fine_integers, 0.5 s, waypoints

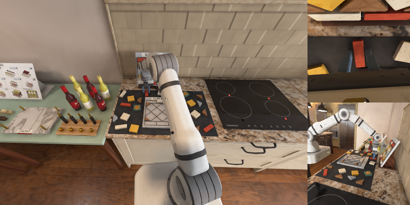R 716 144 938, 0 0 -100, -2 -100 0, 32. Base. Camera 2 144 1603, 66 -5 -75, -8 -100 0
71557,14437,93817,31405,-324,-27,3177,0,0,0

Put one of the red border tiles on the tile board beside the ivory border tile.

71486,14353,93253,31409,-335,-4,0,28,0,0
